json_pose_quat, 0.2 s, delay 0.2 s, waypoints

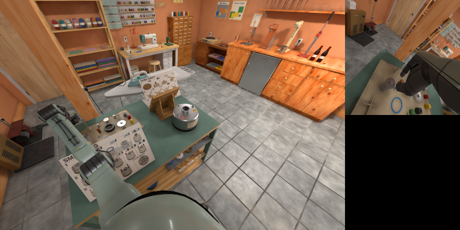R 717 507 229, 4 2 -100, 93 37 4, 12, tips 20 34 149, 21 78 150, 8 53 90, -13 48 79. Base. Head -12 44. Camera 110 -16 819, 71 -14 -69, -20 -98 0
{"arm": {"position": [0.717, 0.507, 0.229], "rotation": [0.012, 0.562, 0.827, 0.019], "gripper": 0.012, "thumb": [0.020, 0.034, 0.149], "index": [0.021, 0.078, 0.150], "middle": [0.008, 0.053, 0.090], "ring": [-0.013, 0.048, 0.079]}, "base": [0.000, 0.000, 0.000], "head": [-0.201, 0.768]}

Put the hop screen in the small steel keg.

{"arm": {"position": [0.736, 0.512, 0.196], "rotation": [0.013, 0.568, 0.823, 0.017], "middle": [0.008, 0.053, 0.089], "ring": [-0.013, 0.048, 0.080]}, "base": [0.000, 0.000, 0.001]}
